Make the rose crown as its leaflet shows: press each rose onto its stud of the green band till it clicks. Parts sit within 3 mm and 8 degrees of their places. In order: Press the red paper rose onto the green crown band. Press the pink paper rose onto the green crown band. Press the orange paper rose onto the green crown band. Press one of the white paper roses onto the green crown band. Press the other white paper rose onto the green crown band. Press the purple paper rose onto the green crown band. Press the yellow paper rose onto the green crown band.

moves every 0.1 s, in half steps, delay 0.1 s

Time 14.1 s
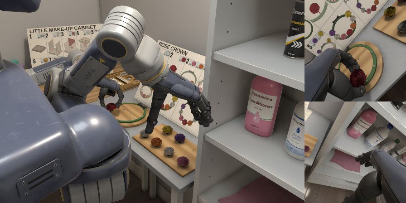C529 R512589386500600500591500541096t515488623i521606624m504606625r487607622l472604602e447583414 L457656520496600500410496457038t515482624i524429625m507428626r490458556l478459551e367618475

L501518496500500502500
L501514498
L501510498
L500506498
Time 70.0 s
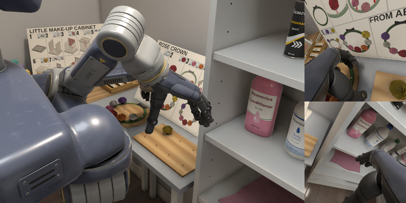C529 R512589386500600500591500541096t515488623i521606624m504606625r487607622l472604602e447584414 L505651505500600499484499401062t515492625i524415625m506415625r490460566l479461559e424609480

L547514443502504500500e545504476
L526520464
L511522485
L501514496
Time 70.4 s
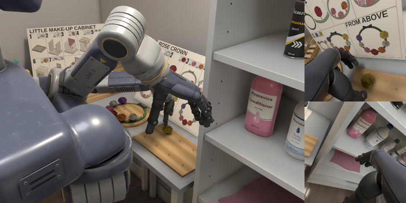C529 R512589386500600500591500541096t515488623i521606624m504606625r487607622l472604602e447584414 L514654495500600500482500402062t515492625i524415625m506415625r490460566l479461559e431611476

L500502498
hold
hold
L500516500t500496500i500505500m500504500
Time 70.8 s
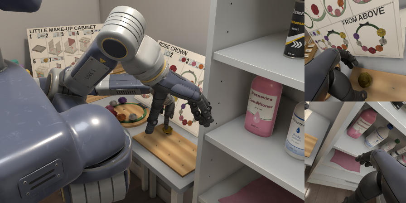C529 R512589386500600500591500541096t515488623i521606624m504606625r487607622l472604602e447584414 L514655494500600500482500402062t515492625i524415625m506415625r490460566l479461559e431611476

L502532501t500495500m500505500
L502534501i500505500m500505500
L500528500t500496500i500505500m500505500
L498518499t500496500i500505500m500505500
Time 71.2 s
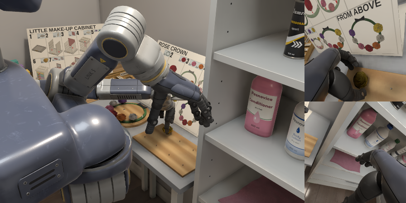C529 R512589386500600500591500541096t515488623i521606624m504606625r487607622l472604602e447584414 L514663495500600500482500402051t515487625i524421625m506421625r490460566l479461559e431615475

L500510498t500496500i500505500m500505500
L500502498t500496500i500505500m500505500
Lt500496500i500505500m500505500
Lt500496500i500505500m500505500
